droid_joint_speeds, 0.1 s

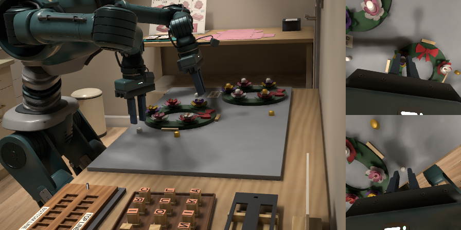R joints 91 27 -110 133 -103 75 -43, 265 -71 56, 0 1 -100, -50 -87 0, 23. L joints 74 44 -85 123 -117 88 -102, 410 141 82, 25 0 -97, 0 -100 0, 17. Torso joints 370. Base. Camera 701 -1291 453, -25 92 -29, 97 24 -7

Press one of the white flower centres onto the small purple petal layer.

[0.00, 0.00, 0.00, 0.00, 0.00, 0.00, 0.01, 0.79, -0.03, 0.01, -0.03, 0.05, -0.05, -0.01, 0.05, 0.85, 0.000, 0.000, 0.000, 0.00]
